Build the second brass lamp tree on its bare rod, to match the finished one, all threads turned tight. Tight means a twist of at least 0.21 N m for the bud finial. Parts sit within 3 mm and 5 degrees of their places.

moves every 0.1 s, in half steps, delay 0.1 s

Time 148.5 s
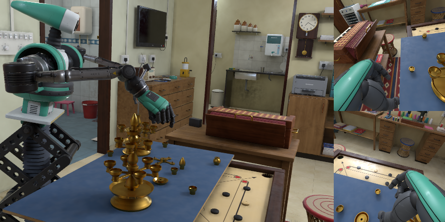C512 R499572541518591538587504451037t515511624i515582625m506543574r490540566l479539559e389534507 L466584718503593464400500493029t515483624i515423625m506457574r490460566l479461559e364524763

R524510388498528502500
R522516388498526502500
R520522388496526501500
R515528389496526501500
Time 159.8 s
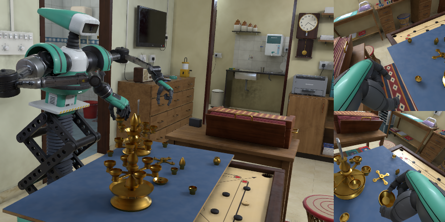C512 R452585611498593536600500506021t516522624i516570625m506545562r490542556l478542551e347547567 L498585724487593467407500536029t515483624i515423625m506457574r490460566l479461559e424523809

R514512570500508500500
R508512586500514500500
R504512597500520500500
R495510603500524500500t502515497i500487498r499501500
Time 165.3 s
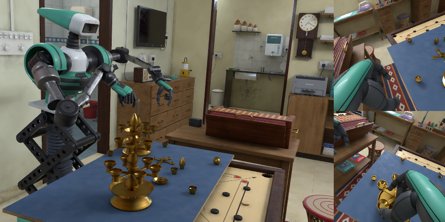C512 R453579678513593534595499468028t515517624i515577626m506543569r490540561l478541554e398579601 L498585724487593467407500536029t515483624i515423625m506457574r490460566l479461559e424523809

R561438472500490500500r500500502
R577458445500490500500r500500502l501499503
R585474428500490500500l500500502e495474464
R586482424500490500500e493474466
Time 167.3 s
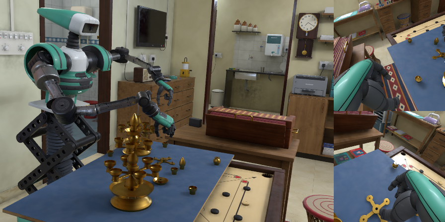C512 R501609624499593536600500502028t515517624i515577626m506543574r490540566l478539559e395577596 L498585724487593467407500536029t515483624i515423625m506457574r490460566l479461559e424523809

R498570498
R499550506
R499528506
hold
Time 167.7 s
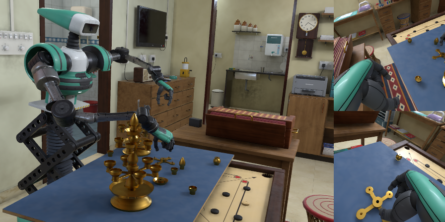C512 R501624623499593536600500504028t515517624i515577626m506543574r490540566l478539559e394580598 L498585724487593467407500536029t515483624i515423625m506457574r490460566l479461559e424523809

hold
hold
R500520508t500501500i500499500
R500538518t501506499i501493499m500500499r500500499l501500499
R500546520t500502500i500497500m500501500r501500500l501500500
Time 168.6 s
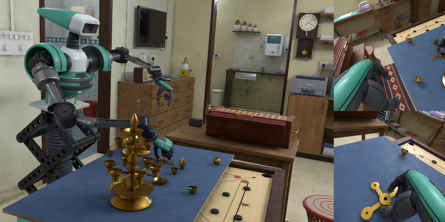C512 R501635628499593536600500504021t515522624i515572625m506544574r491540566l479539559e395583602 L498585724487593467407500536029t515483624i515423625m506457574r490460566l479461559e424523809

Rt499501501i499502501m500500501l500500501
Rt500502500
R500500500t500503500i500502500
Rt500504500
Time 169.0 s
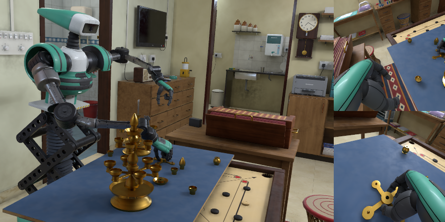C512 R501636628499593536600500503016t515526624i515570626m506543574r490540566l479539560e394583603 L498585724487593467407500536029t515483624i515423625m506457574r490460566l479461559e424523809

Rt500504500
Rt500504499i500494499
Rt501511497i501486497m500500497r500500498l500500498
Rt501518494i502480494r500500497l501500497
Rt501515496i502484496m500500497
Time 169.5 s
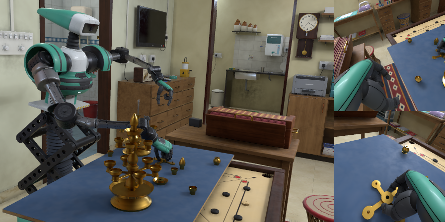C512 R501637628499593536600500503012t515528624i515567625m506543573r490540565l479539559e394583603 L498585724487593467407500536029t515483624i515423625m506457574r490460566l479461559e424523809

Rt501516495i502484495m500500497r500500497l501501497
R500492500t501517495m500500497r500500497
R500480500i503484495m500500497l500500498
R500464500i503483495m500500497r500500497l500500498
R500452500t502518494i503482494m500500497l500500498
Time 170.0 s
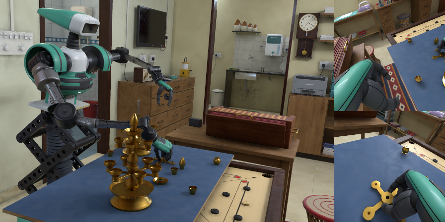C512 R501635628499593536600500503011t514529624i515567625m507544569r490540561l479540555e394583602 L498585724487593467407500536029t515483624i515423625m506457574r490460566l479461559e424523809

R498436500500498500500m500500497r500501497l500501498
R496418499t503518494m500500497l500501498
R496400501500498500500
R493390505500496500500
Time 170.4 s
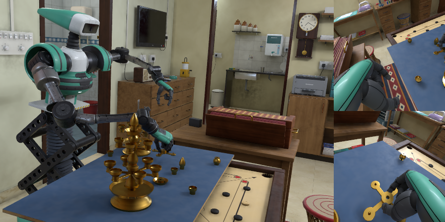C512 R501623628499593536600500504011t514529624i515567625m507544565r490541558l478541553e394581599 L498585724487593467407500536029t515483624i515423625m506457574r490460566l479461559e424523809

R493382505i503482495m500501499r500501499l500501499
R491382506500496502500e515462477
R488382508e517460477
R486382509500496500500r500501499e518460481
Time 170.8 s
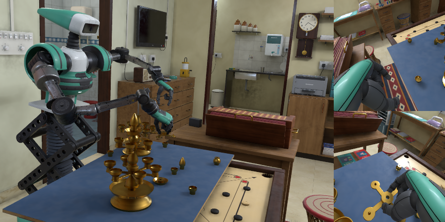C512 R500601629498593535600500506011t514529624i516567625m507544563r490541557l478542551e396575595 L498585724487593467407500536029t515483624i515423625m506457574r490460566l479461559e424523809

R481384512500496500500
R474384515500496500500
R460394524500496502500
R446406534502496502500
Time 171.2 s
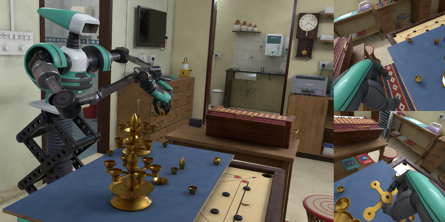C512 R496577631498594535600499508011t514529624i516567625m507545563r490542556l478542551e399568591 L498585724487593467407500536029t515483624i515423625m506457574r490460566l479461559e424523809

R429428544502496500500
R415458556500496500500
R411486561
R418500558
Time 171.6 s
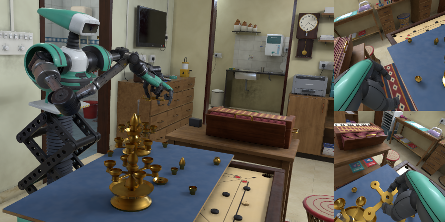C512 R483563640497594535600499510011t514529624i516567625m507545563r490542556l478542551e398566589 L498585724487593467407500536029t515483624i515423625m506457574r490460566l479461559e424523809

R438508552502498502500
R458516544t504518495i502481494r499501500
R477516532
R490508516
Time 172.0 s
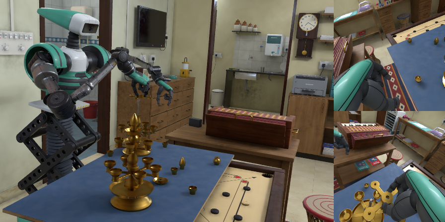C512 R470564650496594535599500511011t514529624i515567625m507545563r490542556l478542551e394569588 L498585724487593467407500536029t515483624i515423625m506457574r490460566l479461559e424523809

hold
hold
hold
R495498513500500498500
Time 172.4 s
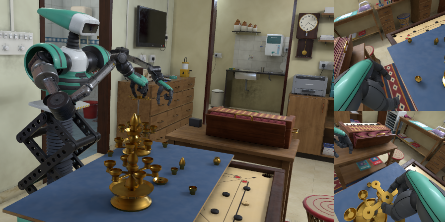C512 R469565653496593535599500511011t516529624i515567625m507545563r489543556l478542551e394570589 L498585724487593467407500536029t515483624i515423625m506457574r490460566l479461559e424523809

R492500529501502496500
R491504531
R493506523500502498500
R496504511
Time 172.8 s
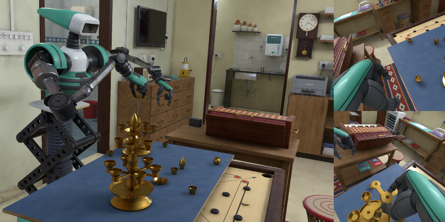C512 R468566657498593536599499510011t516529624i515567625m507545563r489543556l478542551e394571590 L498585724487593467407500536029t515483624i515423625m506457574r490460566l479461559e424523809

hold
hold
R500500500
R500504500
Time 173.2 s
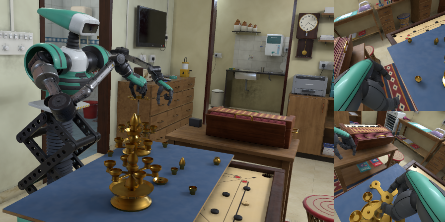C512 R467566658498593536600498510011t516529624i515567625m507545563r489543556l478542551e394572590 L498585724487593467407500536029t515483624i515423625m506457574r490460566l479461559e424523809

R500508500t501518494
R498510500
R498510500
R500506500
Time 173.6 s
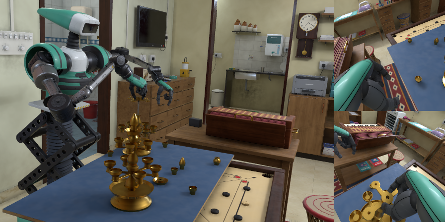C512 R467568658498593536600498510011t515529624i515567625m507545563r489543556l478542551e394573590 L498585724487593467407500536029t515483624i515423625m506457574r490460566l479461559e424523809

R500502500
hold
hold
hold
R500520500
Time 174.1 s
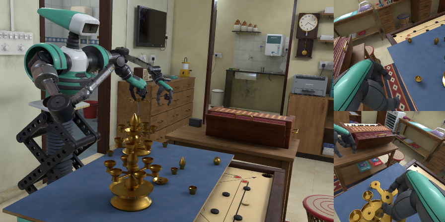C512 R467569658498593536600498510011t514529624i515567625m507545563r489543556l478542551e393573590 L498585724487593467407500536029t515483624i515423625m506457574r490460566l479461559e424523809

R500542500
R498558500
R500556498
R500550500
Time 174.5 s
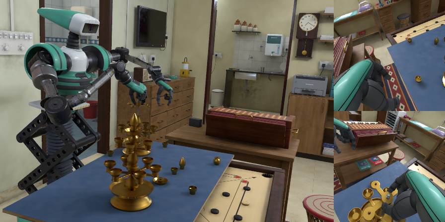C512 R467576658498593536600498510011t515529624i515567625m507545563r489543556l478542551e389576590 L498585724487593467407500536029t515483624i515423625m506457574r490460566l479461559e424523809

R500540500
R500528500
R500518500
R498510500
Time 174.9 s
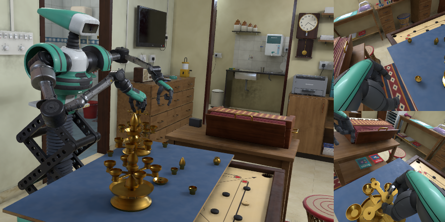C512 R467585658498593536599498510011t514529624i515567625m507545563r489543556l478542551e385579590 L498585724487593467407500536029t515483624i515423625m506457574r490460566l479461559e424523809

hold
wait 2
Rt501509498i501490498
R500496498t501500500i500499500
Rt500499500i500501500
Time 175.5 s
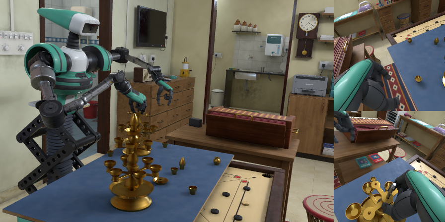C512 R467587658498593536600498510012t514529624i515567625m507545563r489543556l478542551e384580590 L498585724487593467407500536029t515483624i515423625m506457574r490460566l479461559e424523809

R501492496t500499500i500501500
R499474485t500499500i500502500
R494454468t500501500i500499500
R488442442t500494500i500505500m500500501r500500501l500500501
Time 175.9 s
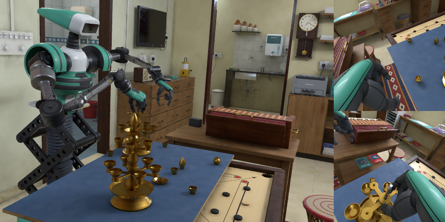C512 R467583656499593536600498510015t515527624i515569626m507545563r489543556l478542551e385579590 L498585724487593467407500536029t515483624i515423625m506457574r490460566l479461559e424523809

R479442418500498500500t500489500i500509500m500499505r500498503l501498503
R470456402i500508500m500500506r501497504l500499503
R463480394502496502500m500500506r501497504l501498505
R456510397m500500506r500499506l500499503
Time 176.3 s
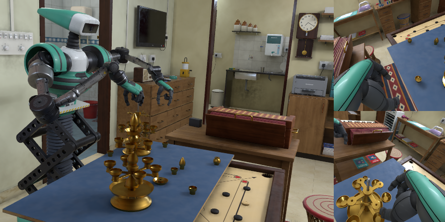C512 R463573640499593536599498510028t515517624i515577626m507544568r490540560l478540554e379573582 L498585724487593467407500536029t515483624i515423625m506457574r490460566l479461559e424523809

R450536410500496502500m500499505e393476463
R443566439l500500502
R443588470500498502500r500500502
R447602499500498502500
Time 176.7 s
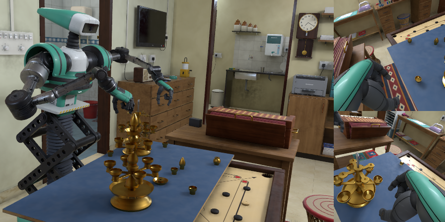C512 R452582624497593536599498513029t515516624i515577626m507543574r490540565l478539557e359568575 L498585724487593467407500536029t515483624i515423625m506457574r490460566l479461559e424523809

R451606518500496502500r500500501l501500502
R455606527
R459604530
R465598529
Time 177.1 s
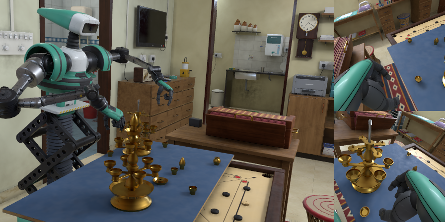C512 R442604627495593536599500515029t515516624i515577626m507543574r490540566l479539559e343568576 L498585724487593467407500536029t515483624i515423625m506457574r490460566l479461559e424523809

R472588527500498500500
R481570523
R490552518
R496528511
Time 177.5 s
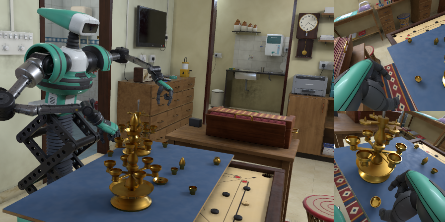C512 R437620632495593536599500516029t515516624i515577626m507543574r490540566l479539560e337571579 L498585724487593467407500536029t515483624i515423625m506457574r490460566l479461559e424523809

hold
hold
hold
R498518510500504502500t500501500i500498500
R498536520500508500500t501505500i501494499r500500499l500500499
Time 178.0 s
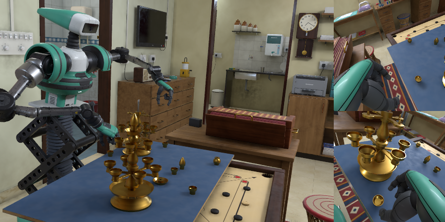C512 R437623633495593535599500516029t515516624i515577626m507543574r490540566l479539560e337573581 L498585724487593467407500536029t515483624i515423625m506457574r490460566l479461559e424523809

R497544522500510500500t500502500i500497500r500501500l500499500
R499538516500510500500t500503500i500497500
R500528510500508500500t501506499i501494499m500500499r500500499l500500499
R499522506t500504500i500496500m500500501r500500501l501500500
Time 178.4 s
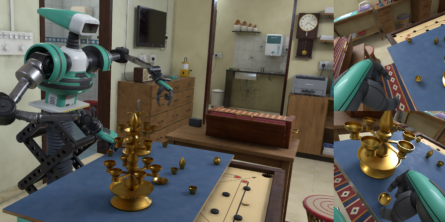C512 R436631637497593536600500509024t515519624i515573625m507543574r490541566l478539559e336578585 L498585724487593467407500536029t515483624i515423625m506457574r490460566l479461559e424523809

Rt500504500i500496500r500500501
R500506500t499502501i499502501r500500501
Rt500503500i500502500
R500500500t500504500
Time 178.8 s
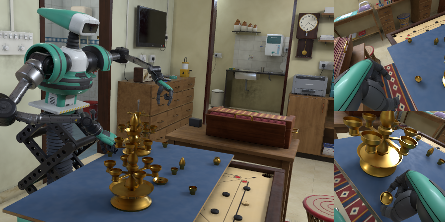C512 R436634637497593536600500508018t515524624i515570626m507543575r490540566l479539559e335580587 L498585724487593467407500536029t515483624i515423625m506457574r490460566l479461559e424523809

R500500500t500505500
hold
Rt500501500i500497500m500500499
Rt501506498i501492498m500500498r500500498l500501499
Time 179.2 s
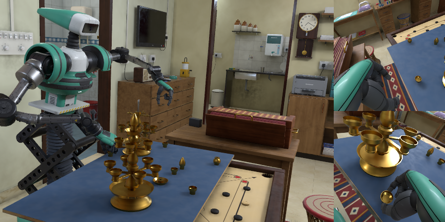C512 R436634637497593536600500508015t515528625i515572625m507543575r490540566l479539559e335580587 L498585724487593467407500536029t515483624i515423625m506457574r490460566l479461559e424523809

Rt501508497i501489498m500500497r500500497l500500497
Ri501491498m500500497l501500497
Rt500510498i501491499m500500497r500500497l501500497
R500492500i501491498m500500497r500500497l501501497
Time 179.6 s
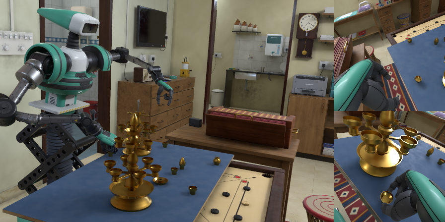C512 R436634637497593536600500508013t516528624i515569625m507543571r490540564l479539557e335580587 L498585724487593467407500536029t515483624i515423625m506457574r490460566l479461559e424523809

R500482498m500500497
R504468493t501511497i501489497m500500497r500500497l500500498
R509458486i501489498m500500497l500500498
R520448474t501512497m500500497r500501497l500500498
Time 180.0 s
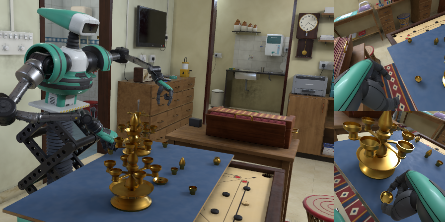C512 R437629637497593536600500508012t515528624i515569625m507543568r490540560l479540554e336579586 L498585724487593467407500536029t515483624i515423625m506457574r490460566l479461559e424523809

R531438460500498500500m500500497l500501498
R541434441500496500500i502488497r500501498
R550434429500494500500m500501498l500501499
R558436420500494500500i502487497r499501498l500501499
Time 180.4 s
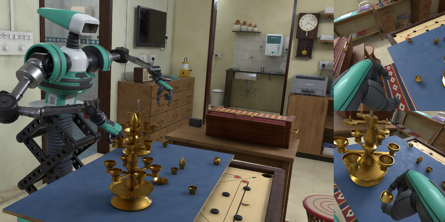C512 R444617627496593536600500510012t515529624i515569625m507543564r490541558l479540552e340575581 L498585724487593467407500536029t515483624i515423625m506457574r490460566l479461559e424523809

R563440417500492500500t501513497
R564442418500492500500m500501499
R566444420500492500500t501514496i502487497r500502499
R569438433498494500500
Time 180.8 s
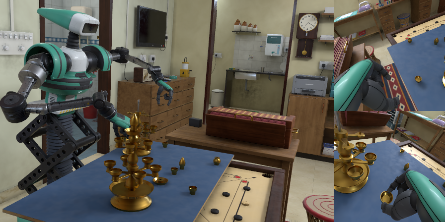C512 R456605611494593536599500515013t515529624i515569625m507545563r490542556l478541551e351572577 L498585724487593467407500536029t515483624i515423625m506457574r490460566l479461559e424523809

R575430453498494500500
R574424489498492500500
R567426533500492500500
R553434570498492498500
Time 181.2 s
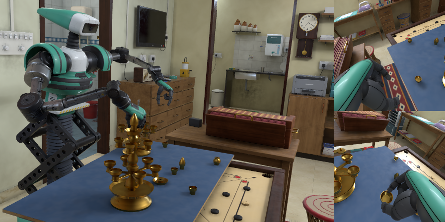C512 R471591604492593535598501520013t515529624i516569625m507545563r490543556l478541551e369571578 L498585724487593467407500536029t515483624i515423625m506457574r490460566l479461559e424523809

R537444594498494498500
R525454605500492500500
R520462610500492500500
R515466614500494500500
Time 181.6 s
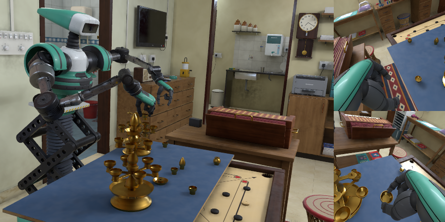C512 R478581623490593535597501526013t515529624i516569625m507545563r490543556l478541551e384570582 L498585724487593467407500536029t515483624i515423625m506457574r490460566l479461559e424523809

R512470615500494498500
R510472617500494498500
R508478616500494500500
R503488611500494500500
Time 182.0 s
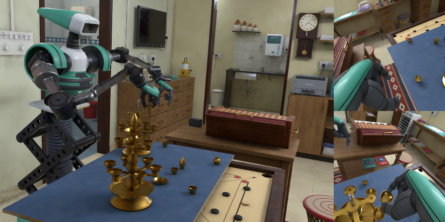C512 R481575646490593534595500530013t515529624i516569625m507545563r490543556l478541551e395570589 L498585724487593467407500536029t515483624i515423625m506457574r490460566l479461559e424523809

R499500600
R494514578
R489524553500498498500
R488526528
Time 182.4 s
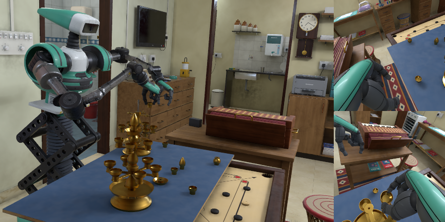C512 R481576665489594533595500532013t515529624i516569625m507545563r490543556l478541551e403571597 L498585724487593467407500536029t515483624i515423625m506457574r490460566l479461559e424523809

hold
R498504500502500500500
hold
hold
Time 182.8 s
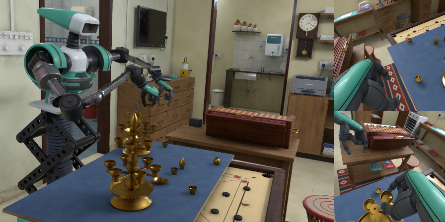C512 R480579667489593534594500533013t515529624i516569625m507545563r490543556l478541551e402573598 L498585724487593467407500536029t515483624i515423625m506457574r490460566l479461559e424523809

R489500504
R476502505502500500500
R470502506504500501500
R474502507504500499500
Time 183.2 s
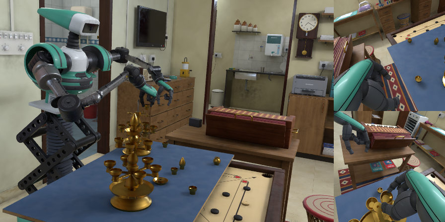C512 R477579668488593535595500533013t515529624i516569625m507545563r490543556l478541551e400574598 L498585724487593467407500536029t515483624i515423625m506457574r490460566l479461559e424523809

R478504506
R485506505502500500500t502513496i501486496
R491508502
R496508501
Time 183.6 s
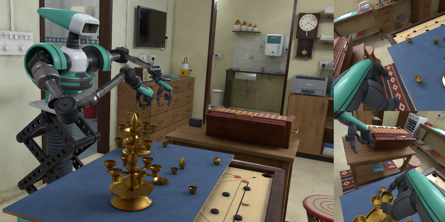C512 R473580669489592537595498533013t516529624i516569625m507545563r490543556l478541551e397576597 L498585724487593467407500536029t515483624i515423625m506457574r490460566l479461559e424523809

R498510500
R500510500
R500510500
R500508500
